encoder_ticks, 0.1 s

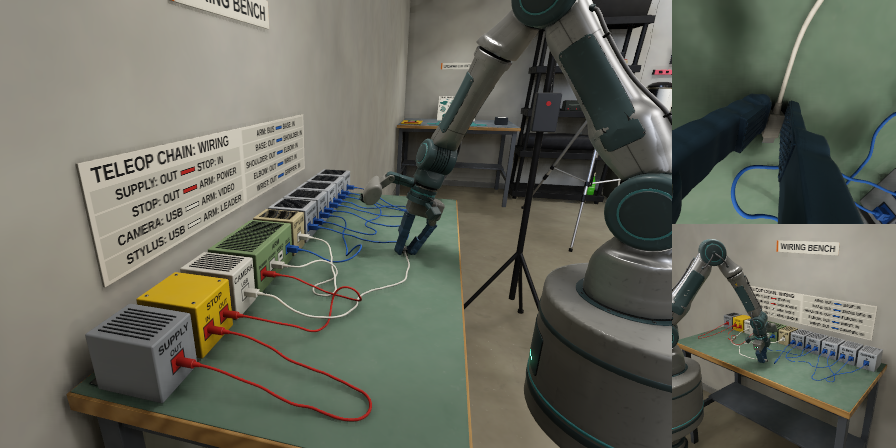R joints 18 28 125 38 21 6, 503 -95 832, 24 15 -96, 82 50 28, 14. Torso joints 117. Base. Camera 186 812 1239, 46 -82 -34, -87 -49 0
2249,2363,3467,2478,2284,2118,14,117,0,0,2048

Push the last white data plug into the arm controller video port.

2249,2367,3465,2485,2283,2112,0,117,0,0,2048
